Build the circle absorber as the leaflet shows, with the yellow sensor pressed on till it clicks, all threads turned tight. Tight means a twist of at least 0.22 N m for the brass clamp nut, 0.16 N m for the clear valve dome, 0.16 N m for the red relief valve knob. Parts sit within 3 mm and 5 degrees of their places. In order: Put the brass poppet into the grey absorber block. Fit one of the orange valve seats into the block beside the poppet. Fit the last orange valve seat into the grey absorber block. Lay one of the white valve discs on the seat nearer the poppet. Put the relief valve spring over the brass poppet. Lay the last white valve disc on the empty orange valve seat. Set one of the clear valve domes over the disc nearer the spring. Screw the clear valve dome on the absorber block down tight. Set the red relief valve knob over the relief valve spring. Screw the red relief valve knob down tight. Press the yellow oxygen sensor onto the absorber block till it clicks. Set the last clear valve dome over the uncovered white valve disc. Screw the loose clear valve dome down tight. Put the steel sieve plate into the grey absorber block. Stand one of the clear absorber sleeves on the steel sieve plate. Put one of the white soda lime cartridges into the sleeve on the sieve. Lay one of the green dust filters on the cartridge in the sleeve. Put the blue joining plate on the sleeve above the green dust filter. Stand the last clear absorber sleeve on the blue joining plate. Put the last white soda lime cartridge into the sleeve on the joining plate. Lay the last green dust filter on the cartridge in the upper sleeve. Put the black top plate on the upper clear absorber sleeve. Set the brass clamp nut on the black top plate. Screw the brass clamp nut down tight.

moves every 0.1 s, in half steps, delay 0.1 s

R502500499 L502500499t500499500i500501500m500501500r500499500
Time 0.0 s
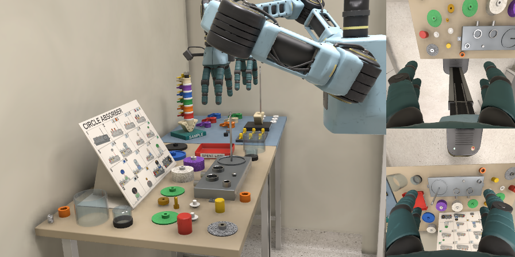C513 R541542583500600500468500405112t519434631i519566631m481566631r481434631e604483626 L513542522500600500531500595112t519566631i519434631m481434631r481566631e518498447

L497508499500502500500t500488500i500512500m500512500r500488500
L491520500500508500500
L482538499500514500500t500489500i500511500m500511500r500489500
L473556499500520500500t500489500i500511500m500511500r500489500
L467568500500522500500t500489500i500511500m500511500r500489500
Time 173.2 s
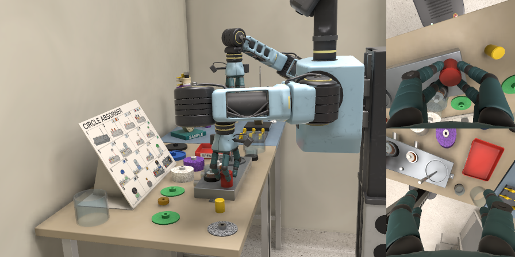C513 R536560623500600500496500600112t519434631i519566631m481566631r481434631e597538655 L518607545499600500446500416021t519518631i519480631m481482631r481517631e497539473

Lm500499500r500496501
Lt500496499i500506499m500506498r500497499
L501500497t500490497i500514496m500515495r500489496
Lt500486495i500519493m500520492r500484492
Lt500488496m500518493
Lr500486494
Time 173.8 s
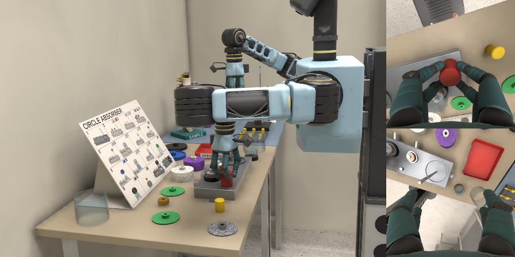C513 R536560623500600500496500600112t519434631i519566631m481566631r481434631e597538655 L518607545499600500445500416017t519516630i519482631m481485631r481514630e497539473

hold
Lt499489496i500517493m500517493r500486494
hold
Lt499488495i500518492m500518492r500485493
hold
L501498497500530500500i500519492m500519492r500484493
L501498497500572500500
L501498497500608500500t499487495i500520492m500520491
L503498497501626502500i500521491r500483492
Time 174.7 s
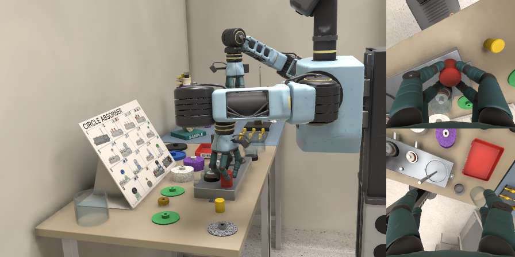C513 R536560623500600500496500600112t519434631i519566631m481566631r481434631e597538655 L518607545500600500422500437016t519515630i519483630m481485630r481513630e497539472

L503498497501632502500t499485494i500523489m500522489r500481491e500488500
L502498495501634502500
L502498495500634500500
L502498495498634501500
L500498496499634503500
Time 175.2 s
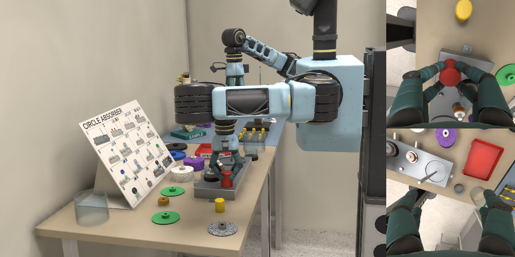C513 R536560624500600500496500600112t519434631i519566631m481566631r481434631e597538655 L518607545500600500404500527015t519515630i519484630m481486630r481513630e497538472

L500498496501634502500
L500498496501634502500
L500498496501634502500
L500498496499634503500
L500498496499634503500
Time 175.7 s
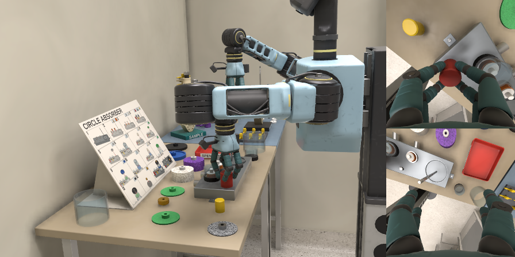C513 R536560623500600500496500600112t519434631i519566631m481566631r481434631e597538655 L518607545500600501458499591015t519515630i519484630m481486630r481513630e497538473

L498498496499634503500e500490500
L498498496500634500500
L498498496500634500500
L498498496500632500500
L498498496501632502500
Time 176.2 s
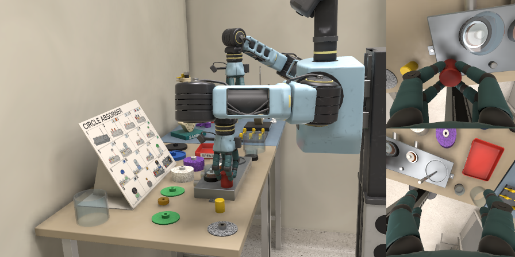C513 R536560623500600500496500600112t519434631i519566631m481566631r481434631e596539655 L519608545500600500558500581015t519515630i519484630m481486630r481513630e497537473

L498498496501632502500e500492500
L498498496501604502500
L499498498501562502500
L499498498m500520491
hold
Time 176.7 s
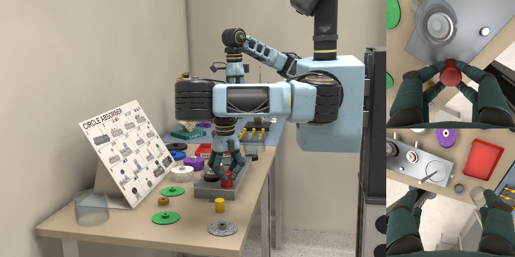C513 R536560623500600500496500600112t519434631i519566631m481566631r481434631e597538655 L518608545500600501595500531015t520515630i519484630m481488630r481513630e497536473

L499498498500504500500
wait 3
Lt499490496i501515494m501512495r501488495
Lt500498499i500504499m500503499r500497499
Lt500502500i500498500m500498500r500502500
Lt500503500i500497500m500496500r500503500
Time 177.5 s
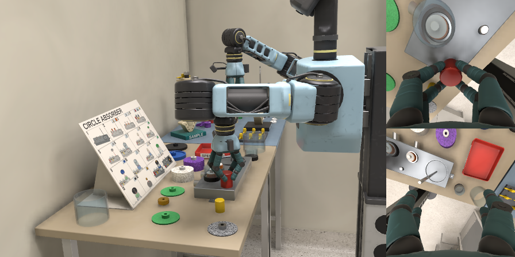C513 R536560623500600500496500600112t519434631i519566631m481566631r481434631e597538655 L518608545500600500596500529018t521516630i519482631m481487630r481515630e497536473

Lt499506500i500493500m500491500r500507500
Lt499508500i500491500m500488500r500509500
Lt498509500i500493500m500489500r500510500
Lt499504501i500497501m500494501r500506501
Lm500498501r500502501
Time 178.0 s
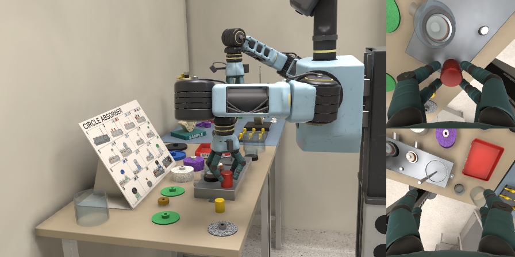C513 R536560623500600500496500600112t519434631i519566631m481566631r481434631e597538655 L518608545500600500596500529036t519526631i519474631m481475630r481525630e497536473

Li500501500
Lt500499500i500501500m500501500
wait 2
L502476499
L500452496t500506500i500494500m500494500r500506500
L498426481
L496420462
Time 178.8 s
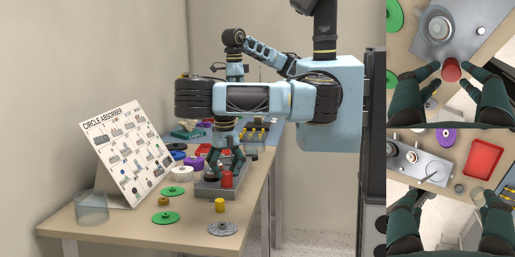C513 R536560623500600500496500600112t519434631i519566631m481566631r481434631e597538655 L518601544500600501596500529041t519529631i519472631m481472631r481528631e497533471

L488446431
L483486402
L480524386
L481544383498502501500
L483554397
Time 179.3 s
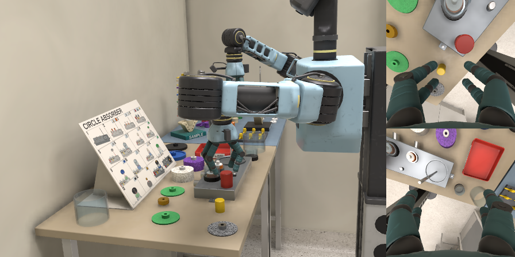C513 R536560623500600500496500600112t519434631i519566631m481566631r481434631e597538655 L514598526500600501596500529045t519531631i519469631m481469631r481531631e501533451

L488556417
L492554444e523518450
L496546469
L499530487
L500516496
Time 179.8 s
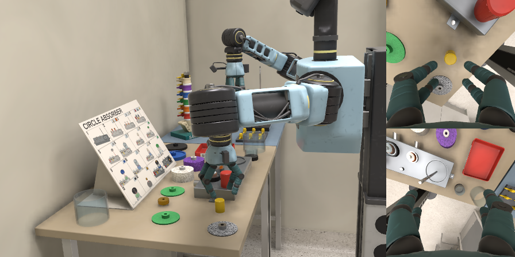C513 R536560623500600500496500600112t519434631i519566631m481566631r481434631e597538655 L512608515500600500596500528045t519531631i519469631m481469631r481531631e506537440

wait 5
L502498499
hold
L503498501
hold
hold
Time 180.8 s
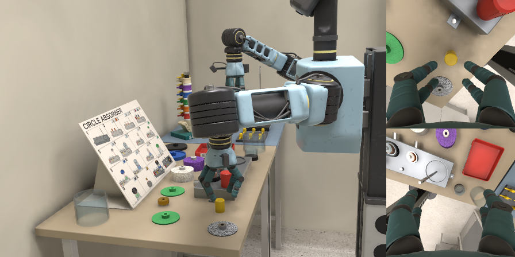C513 R536560623500600500496500600112t519434631i519566631m481566631r481434631e597538655 L512609515499600500596500528045t519531631i519469631m481469631r481531631e505537441

hold
L501510497499500498500
L503522497
L503534497
L501538497
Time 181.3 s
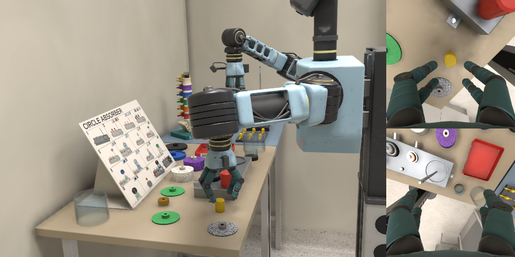C513 R536560623500600500496500600112t519434631i519566631m481566631r481434631e597538655 L512611515500600500596500528045t519531631i519469631m481469631r481531631e505538441

L501534497
L501528497
hold
L502508499
hold
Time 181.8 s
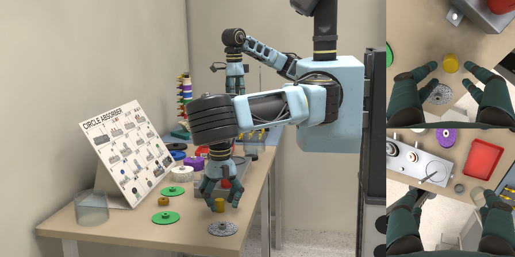C513 R536560623500600500496500600112t519434631i519566631m481566631r481434631e597538655 L512617515500600500596500528045t519531631i519469631m481469631r481531631e505541442

Lt500494500i500506500m500506500r500494500
Lt500488500i500512500m500512500r500488500
Lt500488500i500512500m500512500r500488500
Lt500489500i500512500m500512500r500488500
Lt500492498i500512497m500511497r500488497
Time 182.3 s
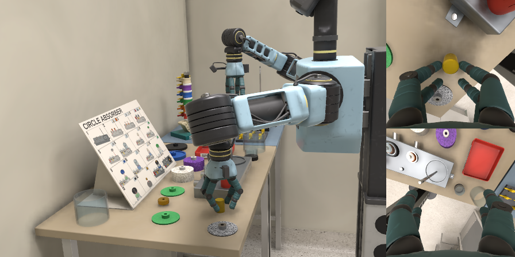C513 R536560623500600500496500600112t519434631i519566631m481566631r481434631e597538655 L512618515500600500596500528026t519521631i519479631m481479631r481521631e505541442

Lt500482492i500527487m500525488r500474487
Lt500473485i500541474m500536476r500464475
Lt500472484i500542471m500532477r500468476
Lt500470484i500544470m500528480r500473480
L502496499r500473481
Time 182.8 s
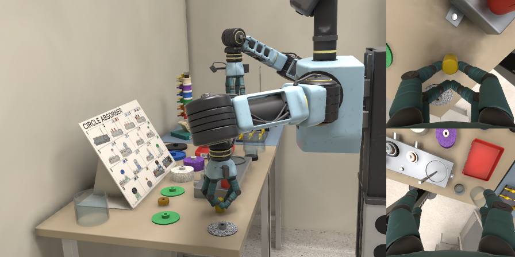C513 R536560623500600500496500600112t519434631i519566631m481566631r481434631e597538655 L512618515500600500596500528020t519517630i519481631m481495625r481504625e505541442

L502494499
L501490497
L501486497
L501480497
L502474499
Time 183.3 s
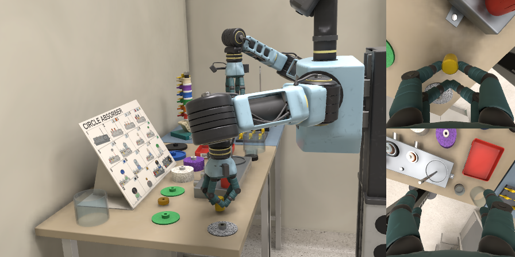C513 R536560623500600500496500600112t519434631i519566631m481566631r481434631e597538655 L512615515500600500596500528020t519517630i519481631m481495626r481504626e505540441

L502474499
L502476499
L502480499
L501486497
L501490497
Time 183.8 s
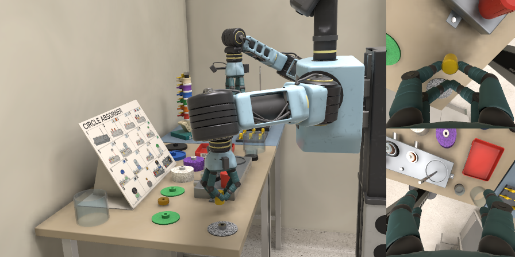C513 R536560623500600500496500600112t519434631i519566631m481566631r481434631e597538655 L512611515500600500596500528020t519517630i519481631m481495626r481504626e505538441

hold
L502498499
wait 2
L504478505500496500500
L506454513500492500500
L513430534500486500500
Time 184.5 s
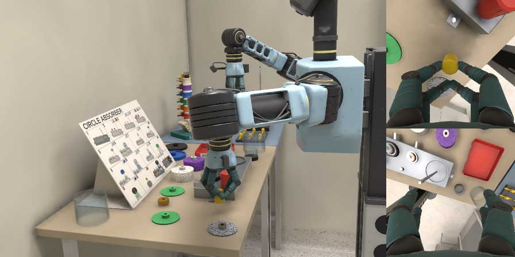C513 R536560623500600500496500600112t519434631i519566631m481566631r481434631e597538655 L512609515500600500596500529020t519517630i519481631m481495626r481504626e505537441

L521418554500482500500e477460550
L528416575500478500500e471454580
L534422588500476500500t500472486i500544469e470452593
L539440599502476499500
L541456607502478499500
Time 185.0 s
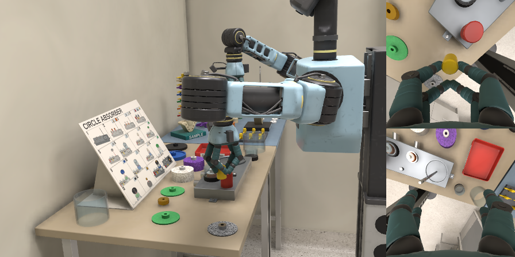C513 R536560623500600500496500600112t519434631i519566631m481566631r481434631e597538655 L517593529500600499590500543020t519517630i519481631m481495626r481504626e500528457

L541480613502478499500
L542502615502478499500
L543526612502476499500
L540542605502476499500
L533556586503478501500
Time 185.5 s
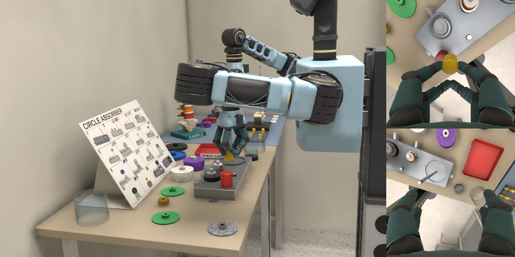C513 R536560623500600500496500600112t519434631i519566631m481566631r481434631e597538655 L525590550500600499583500555020t519517630i519481631m481495626r481504626e499527479

L526562565503482501500
L516560539503486501500
L508552518
L503534505
L502518499
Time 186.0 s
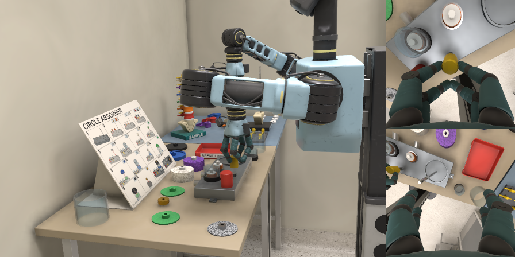C513 R536560623500600500496500600112t519434631i519566631m481566631r481434631e596538655 L530603563500600499575500566020t519517630i519481631m481495626r481504626e501533494

hold
hold
hold
Li500545468
L501500497497500503500
L501500497496500506500
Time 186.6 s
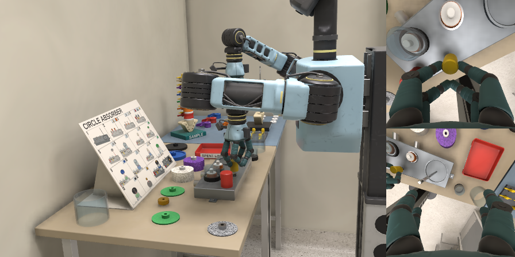C513 R536560623500600500496500600112t519434631i519566631m481566631r481434631e597538655 L530604563500600500575500566020t519517630i519481631m481495626r481504626e501534495

L501504497496500506500
L501508497
L501512497
L501512497
L501512497
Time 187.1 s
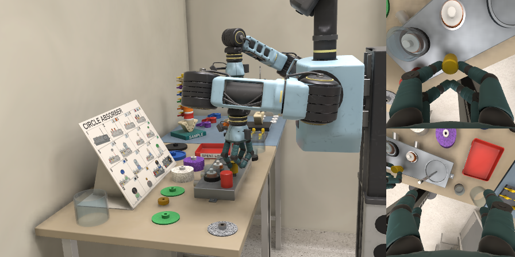C513 R536560623500600500496500600112t519434631i519566631m481566631r481434631e597538655 L530606563497600498575504566020t519517630i519481631m481495626r481504626e501534496

L501512497
L501510497
L501508497
L501506497
L501506497
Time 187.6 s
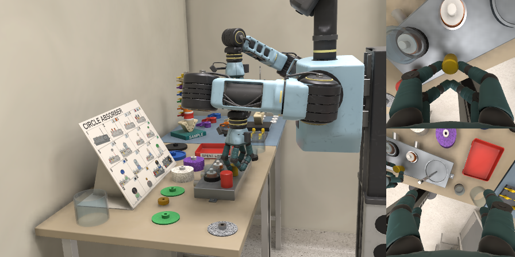C513 R536560623500600500496500600112t519434631i519566631m481566631r481434631e597538655 L530608563497600498575503566020t519517630i519481631m481495626r481504626e501535496

L501506497
L501506497
L501508497
L501500497
hold
hold
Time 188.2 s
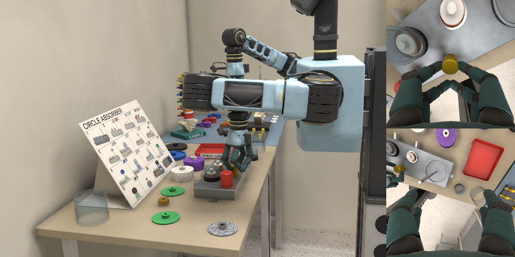C513 R536560623500600500496500600112t519434631i519566631m481566631r481434631e597538655 L530609563497600498575503566020t519517630i519481631m481495626r481504626e501535497

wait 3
L501502497
L501506497
L501508497
L501512497
L501514497
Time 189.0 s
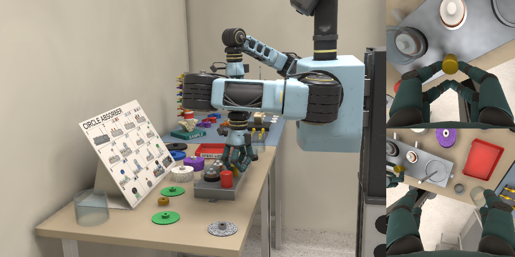C513 R536560623500600500496500600112t519434631i519566631m481566631r481434631e597538655 L530609563497600498575503566020t519517630i519481631m481495626r481504626e501535497

L501518497
L501520497
L501522497t500470484i500544471
L501524497
hold
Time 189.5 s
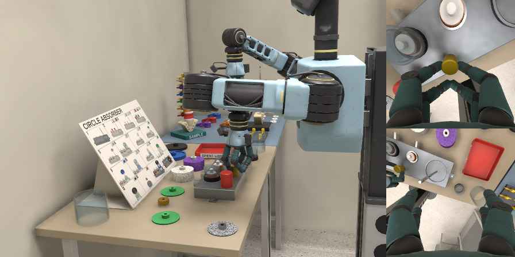C513 R536560623500600500496500600112t519434631i519566631m481566631r481434631e597538655 L530609564496600499575504566020t519517629i519480631m481495626r481504626e501535497

hold
hold
L498514496
L498508496
L498502496
L498496496
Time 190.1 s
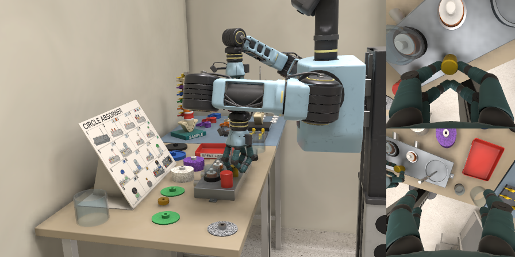C513 R536560623500600500496500600112t519434631i519566631m481566631r481434631e596538655 L530609563496600499575504565020t519516629i519480631m481495626r481504626e501535497

L498494496
L501494497
L501494497
hold
hold
L501498497
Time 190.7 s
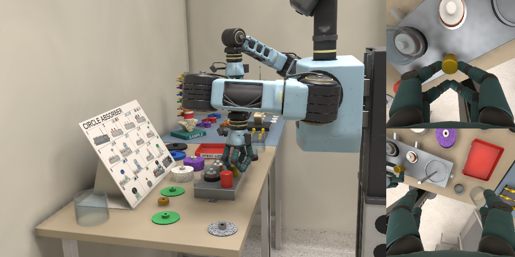C513 R536560623500600500496500600112t519434631i519566631m481566631r481434631e596538655 L530609563498600497575504565020t519517630i519480631m481495626r481504626e501535497

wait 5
Lm500527480r500474480
Lm500526480r500475480
Lt500479490i500534482m500518487r500482487
Lt500493498i500511497m500504497r500497497
Lt500501500i500499500m500495500r500505500
Lt500503500i500497500m500493501r500507501
L501500497t500505500i500495500m500490502r500510502
Lt500511501i500490500m500482504r500519504
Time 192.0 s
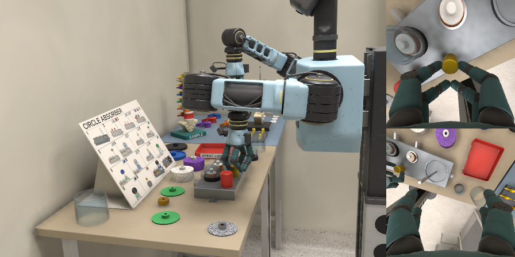C513 R536560623500600500496500600112t519434631i519566631m481566631r481434631e597538655 L530609563497600498575504566025t519520630i519478631m481491626r481508626e501535497

Lt500511501i500492500m500483504r500518504
Lt500506500i500496499m500486503r500515503
Lt500501500i500499500m500492502
Lr500504501
hold
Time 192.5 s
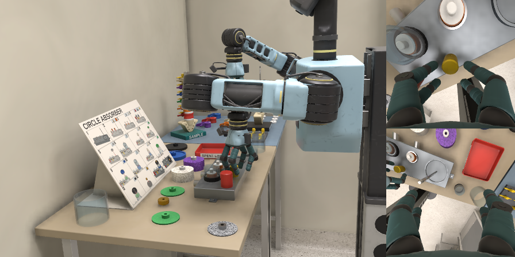C513 R536560623500600500496500600112t519434631i519566631m481566631r481434631e597538655 L530609563497600498575503566043t519529631i519471631m481471631r481529630e501535497

hold
R508498503500492500500t500507500i500493500m500493500r500507500 L501472497
R518502509500484500500t500512500i500488500m500488500r500512500 L499444494
R528532518500474500500t500512500 L492410482r500499500
R535566523500466500500t500511500i500489500m500489500r500511500 L483392464
R539594526500460500500t500511500i500489500m500489500r500511500 L471388443
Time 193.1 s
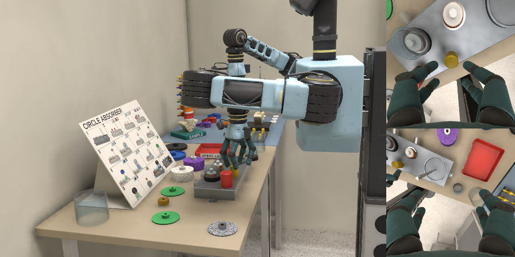C513 R538561625500600500489500599096t519445631i519556632m481556632r481444632e600538655 L529602563497600498575503566042t519529631i519471631m481471631r481530631e501532495

R541604527502458499500t500511500i500489500m500489500r500511500 L461390425
R539606526503458501500t500511500i500489500m500489500r500511500 L456396415
R539606526501458502500t500503500i500495500m500495500r500505500 L453400407499498498500
R539608526500458500500t500517498i500473497m500473497r500527497 L452404405
R539606526500458500500t500503500i500496500m500496500r500504500 L452404405
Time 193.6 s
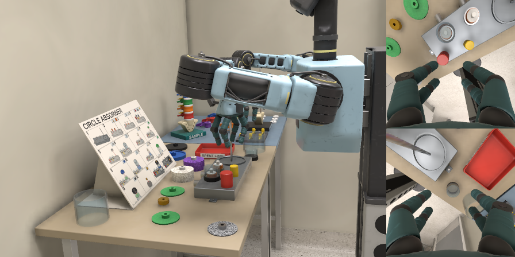C513 R546585632500600500458500591067t519459631i519542632m481542632r481458632e621536652 L520577547498600499575502566042t519529631i519471631m481471631r481529631e500522472

R532598522500462500500t500520496i500471494m500471494r500529494 L452404405
R525586517501468502500t500494500i500509500m500509500r500491500 L452406405
R516570510501474502500i500509500m500509500r500491500 L451406404499500498500
R511552504501480502500 L449406404e533482419
R504530500 L451404404e540474424
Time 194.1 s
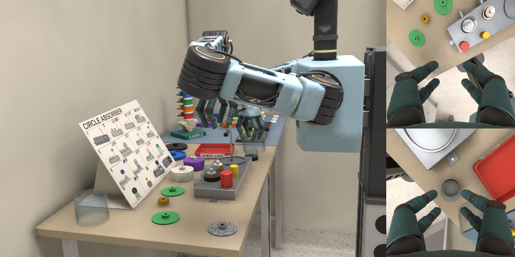C513 R552604636500600499437500577054t519464631i519534631m481534631r481466631e625534650 L510558528499600499575501566042t519529631i519471631m481471631r481529631e504518452

L451404404e545466431
L452404405e550460437
L452404405e555454444
L452404405500500500500e559452451
L452406405e559452460
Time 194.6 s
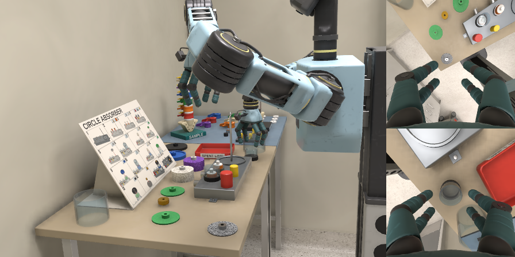C513 R552607636500600500434500575061t519461631i519539631m481539631r481461631e625534650 L500540511499600500575501566042t519529631i519471631m481471631r481529631e512512441

L458414414e551456472
L462424423500500500500e545460483
R502500499 L470440439e538464491
L476454454e531468496
L487472471e522476501
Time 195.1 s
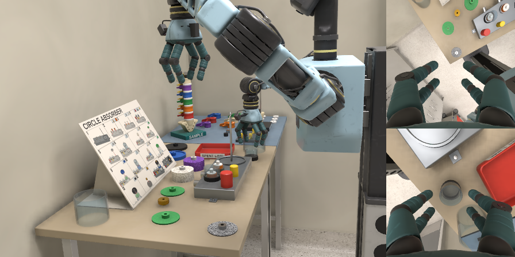C513 R552607636500600500434500575061t519461631i519539631m481539631r481461631e625535650 L491522494500600501575500566042t519529631i519471631m481471631r481529631e524502434

hold
hold
hold
hold
R501510497502500499500
